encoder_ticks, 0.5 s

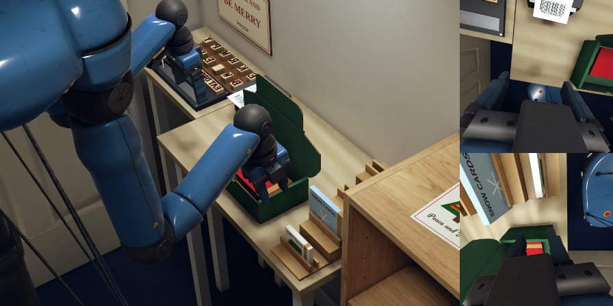R joints -10 0 109 -3 -98 107, 465 -158 120, 20 -2 -98, -97 12 -20, 40. L joints 2 15 100 1 -109 -9, 536 228 172, 11 -1 -99, -12 -99 0, 94. Torso joints 772. Base. Camera -327 -1095 1284, 45 62 -65, 77 -64 -7
1933,2043,3289,2015,938,3261,40,2071,2218,3184,2060,811,1950,94,772,0,0,2048

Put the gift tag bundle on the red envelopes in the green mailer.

2100,2074,3212,2046,864,3105,40,2071,2218,3184,2060,811,1950,94,772,0,0,2048
